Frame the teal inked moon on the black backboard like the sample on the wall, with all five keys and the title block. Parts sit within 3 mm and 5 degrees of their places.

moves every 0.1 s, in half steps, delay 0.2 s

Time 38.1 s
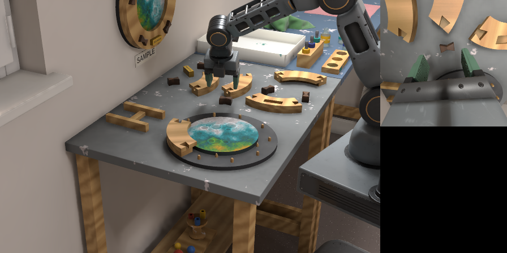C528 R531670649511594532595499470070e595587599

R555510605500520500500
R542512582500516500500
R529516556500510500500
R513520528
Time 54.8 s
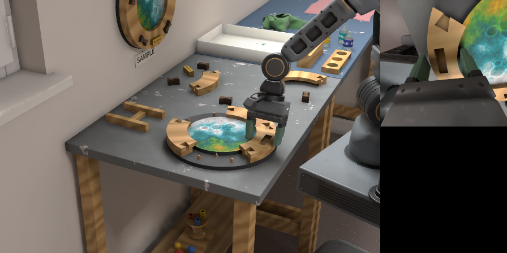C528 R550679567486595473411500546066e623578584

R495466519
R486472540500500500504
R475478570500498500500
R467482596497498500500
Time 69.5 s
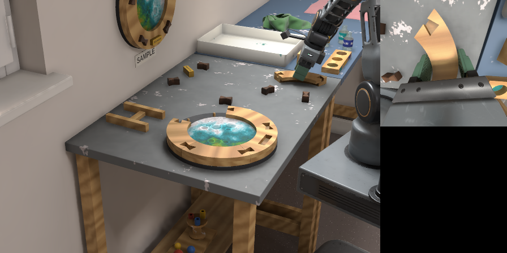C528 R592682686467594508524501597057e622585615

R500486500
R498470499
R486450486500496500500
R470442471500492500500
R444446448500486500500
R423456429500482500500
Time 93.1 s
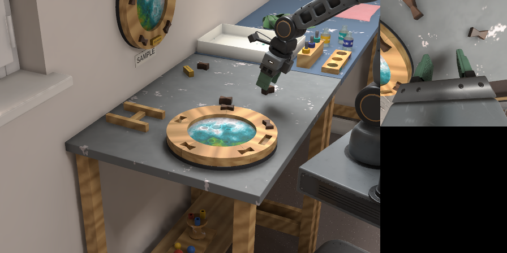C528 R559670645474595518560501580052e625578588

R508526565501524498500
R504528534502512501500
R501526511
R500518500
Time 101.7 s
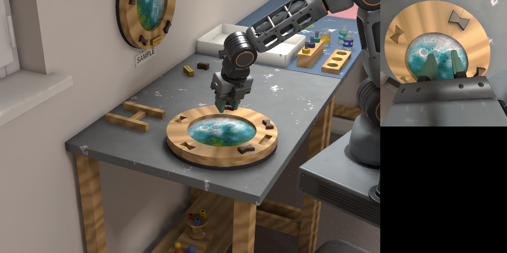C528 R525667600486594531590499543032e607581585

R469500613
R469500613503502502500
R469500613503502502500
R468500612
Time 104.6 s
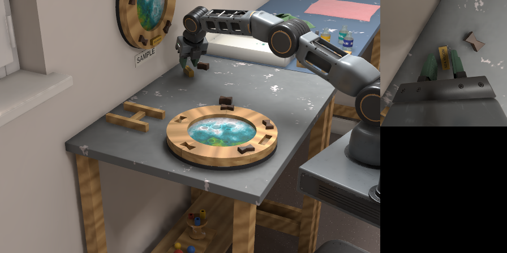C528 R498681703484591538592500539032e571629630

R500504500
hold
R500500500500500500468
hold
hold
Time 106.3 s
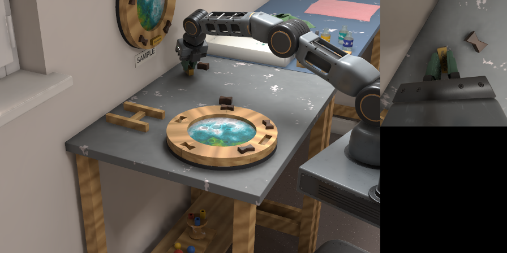C528 R498677701484591538592500538017e572626629

R538454410500518500500
R545462395500520500500
R546470391498522499500
R546480391498522499500
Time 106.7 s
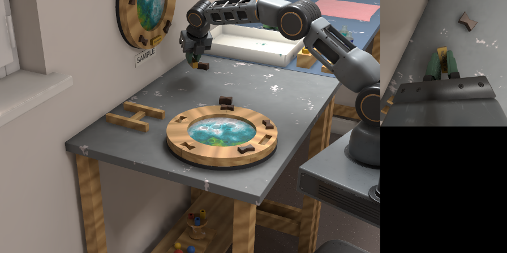C528 R505667685488591541596500528017e580605617

R546486391498522499500
R547490389498522499500
R545494388498522499500
R545498388498522499500
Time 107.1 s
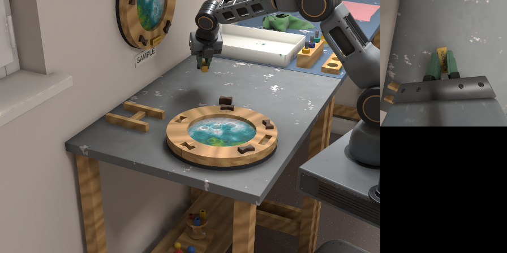C528 R514663662494591542599500513017e589592604

R545498388498522499500
R545500388498522499500
R545500388498522499500
R544502389498522499500
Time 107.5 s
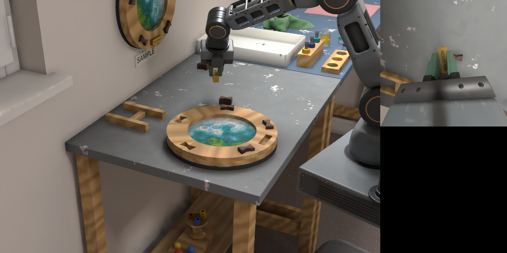C528 R524663639501591542600500498017e598585594

R545502388498522499500
R545502388498522499500
R545502388498522499500
R545506388498520499500
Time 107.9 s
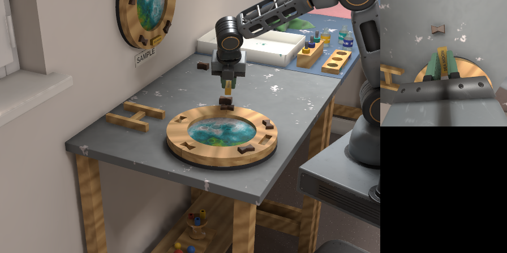C528 R533663616508590542599500483017e606582587

R544508387498522499500
R544508387498522499500
R542510388498522499500
R544512389498520499500
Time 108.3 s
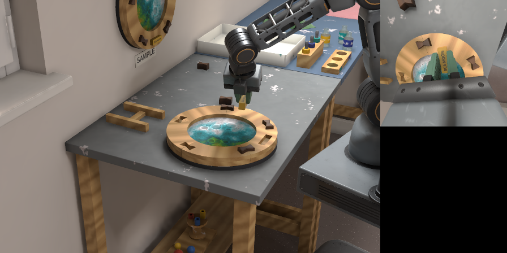C528 R542664593514590541595500468017e611580582

R541512397498520499500
R532514418498516499500
R521518445498512499500
R511524470
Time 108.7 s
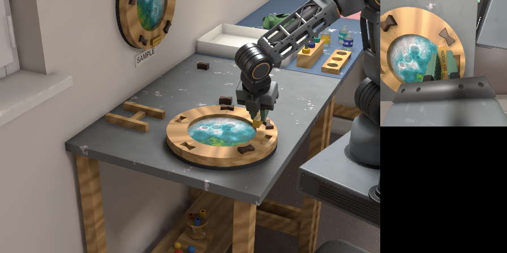C528 R550666574518590539590500457017e611580578

R503524490
R498516499
R497506500
R498502499
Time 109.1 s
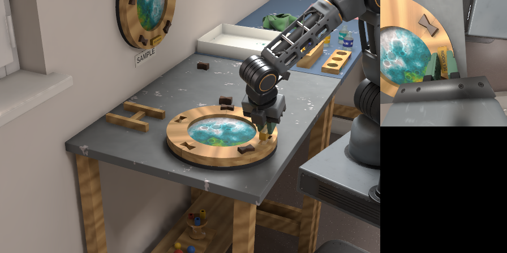C528 R552671569520590538589499454017e609581577

hold
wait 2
R500504500
R500508500
R500512500
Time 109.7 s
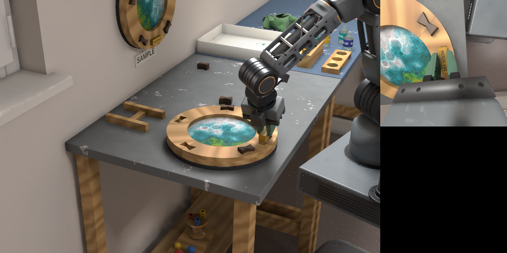C528 R552671569520590538589499454017e609581576

R502512501
R502516501
R500518500
R500512500
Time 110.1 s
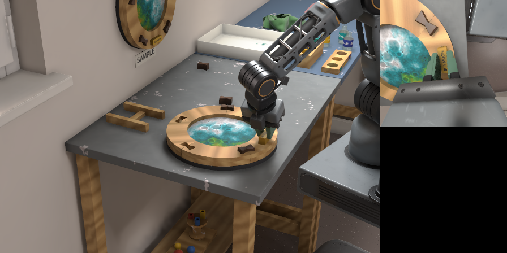C528 R552674569520590538589499454017e608582576

R500504500
hold
R500504500499500502500
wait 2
R500502500500500500511
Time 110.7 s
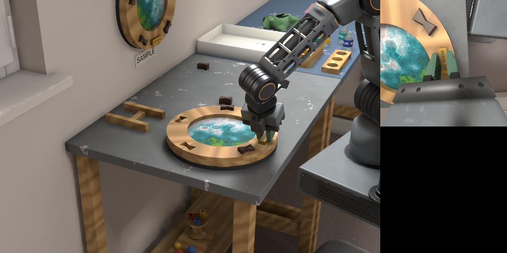C528 R552675569520590538589500454017e607582576

R500500500
hold
hold
hold
hold
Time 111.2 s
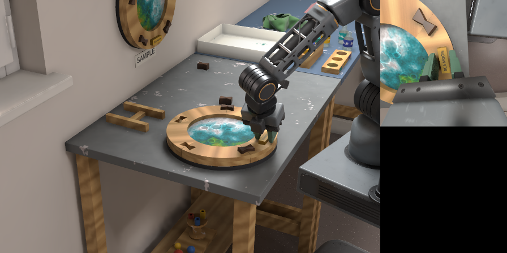C528 R552675569520590538589500454028e607582576

hold
R500484500
R499472504
R494468521500498500500
R487476543499496502524
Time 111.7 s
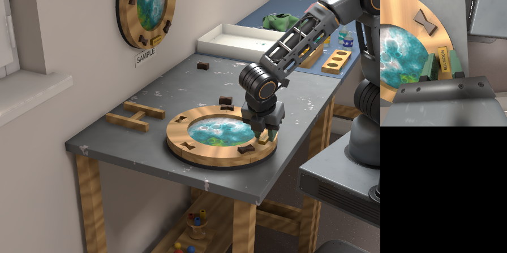C528 R552673569520591538589500454028e609581576

R476484575497494500500
R469490603497490500500
R462492623499488502500
R460494629499488502500
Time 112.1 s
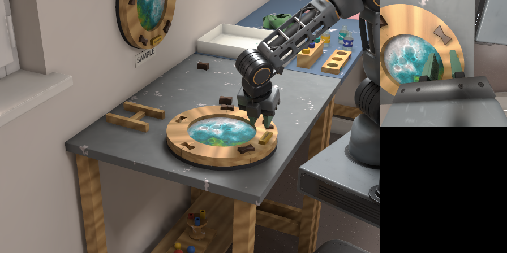C528 R546669587517591537591499459040e610581580

R460498631499488502500
R460500631497488500500
R461502630499488502500
R458504630499488502500
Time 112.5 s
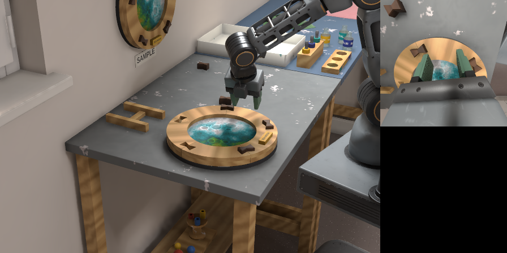C528 R540668610514592536594499466052e607581586

R459508626499488502500
R463514618499488502500
R471522592499490502500
R480528564499494502500
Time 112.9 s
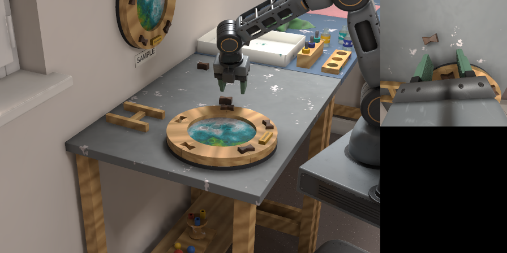C528 R531670638511593535597499474052e598585594

R488530531
R495526509
R498516499502498501500
R500508500
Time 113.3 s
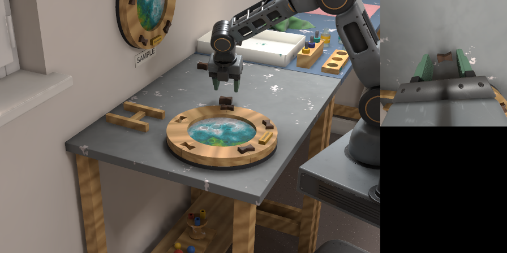C528 R529676644510593534597499476052e593588599

hold
hold
hold
R500514500
R500526500
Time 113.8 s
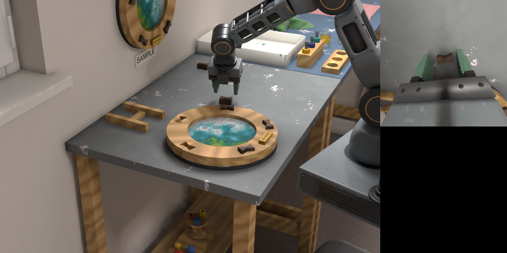C528 R529677644509593535597500477052e593588599

R501530498
R501522498
R500512500
hold
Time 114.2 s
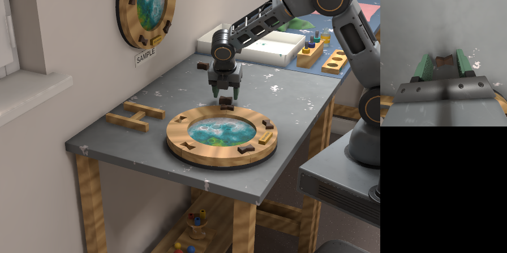C528 R529682644509593535597499477052e591590599

R500500500
R500500500500500500474
R500500500
hold
hold
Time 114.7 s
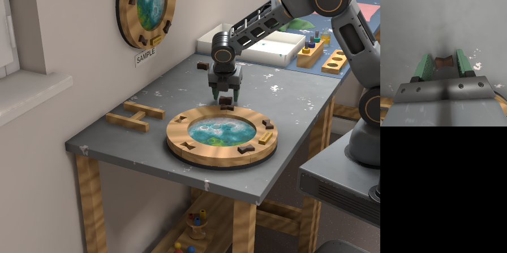C528 R529682644509593535597499477045e591590600

hold
hold
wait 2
R500486500
R498468499500498500500
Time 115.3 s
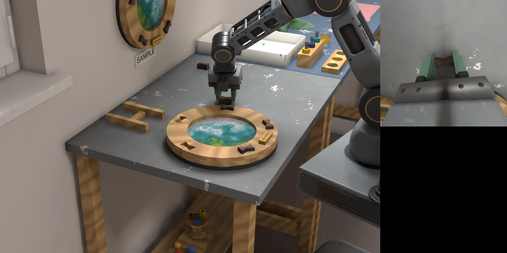C528 R529682644509593535597499477037e591590600

R488440486500488500500
R474426469500474500500
R455434444500452500500
R438456423500436500500
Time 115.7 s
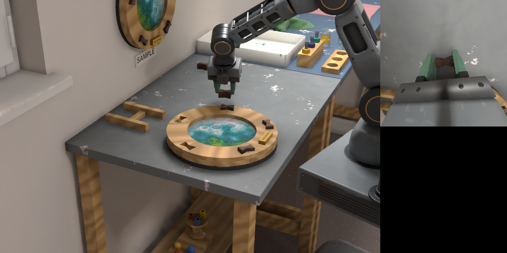C528 R525670640504593536599500489037e595587597

R427480409500426500500
R423492404500422500500
R423500404500420500500
R423502404500420500500
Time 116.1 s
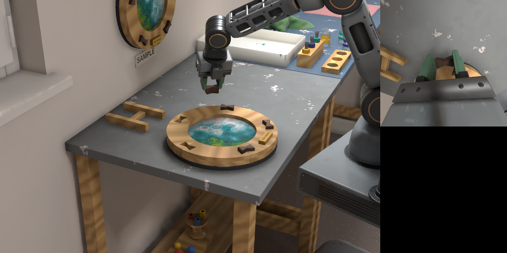C528 R511666621486593533591499541037e595586591

R425504405497422500500
R431510410497426500500
R446514429499442502500
R463518450500460500500
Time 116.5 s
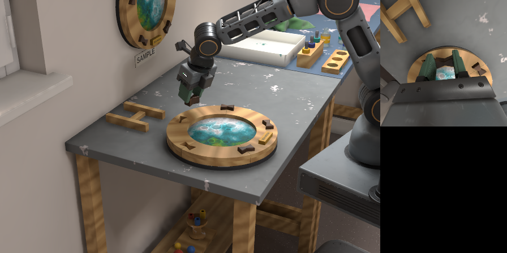C528 R497666605473594522562499579037e590589587

R480522477500480500500
R493524492
R500516500
R502508501
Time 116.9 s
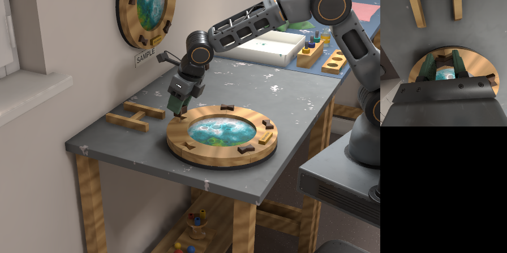C528 R492671598469594517546499589037e586591586

hold
hold
hold
R500504500
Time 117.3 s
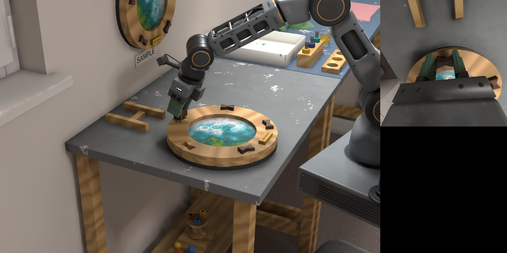C528 R492672598469594517546499589037e586591586

R500510500
R500512500
R500512500
R500516500
R500518500
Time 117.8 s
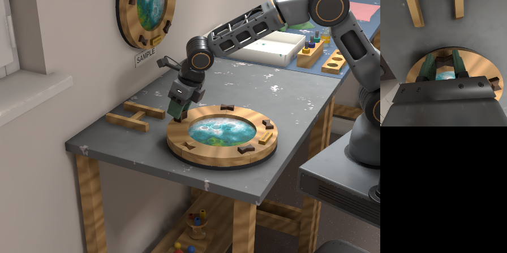C528 R492674598469594517546499589037e585592586

R500512500
hold
hold
R500500500498500499511
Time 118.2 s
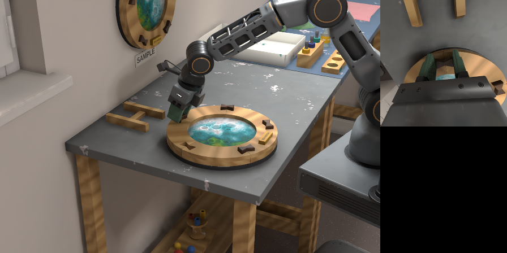C528 R492676598469594517546500589037e584592586

hold
R500500500500500500500
hold
R500498500
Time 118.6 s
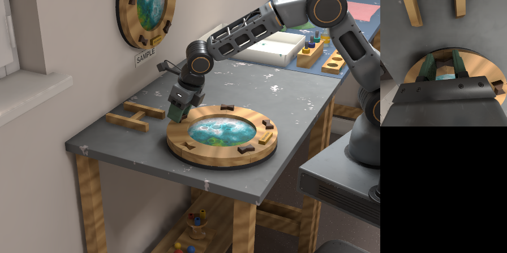C528 R492676598469594516546500589047e584592586

hold
hold
hold
R500486500
R500472503
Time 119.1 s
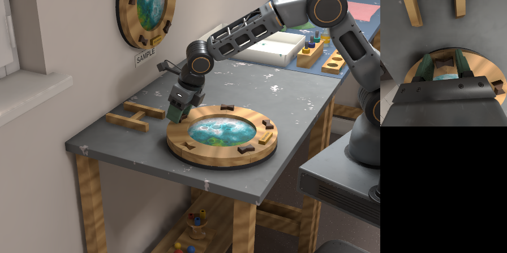C528 R492676598469594516546500589048e584592586

R504466521
R508472545500500500488
R512478578
R517484605502498501500
